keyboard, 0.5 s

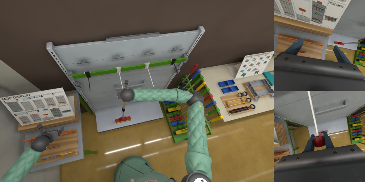R -10 975 414, -10 91 41, 97 0 24, 30. L -500 1065 148, -12 86 49, 97 0 24, 102. Base. Camera 1355, 8 91 41, 100 -9 0

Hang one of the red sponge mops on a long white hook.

R> a13 f5 w54 x4
